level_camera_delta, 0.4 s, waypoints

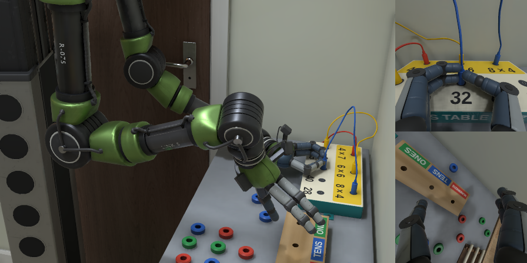R 178 572 792, 58 79 -21, 34 -47 -81, 126, tips 0 -75 146, 12 74 147, -12 74 147. L 335 654 1158, 96 4 -27, -27 8 -96, 2, tips 0 10 127, 12 -8 130, -12 -10 131. Base. Camera 713, 0 44 90, 100 0 0

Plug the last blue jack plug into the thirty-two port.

R500500500i500500500m500500500 L485495504500500500554t500528509i500471508m500472507 B500500500
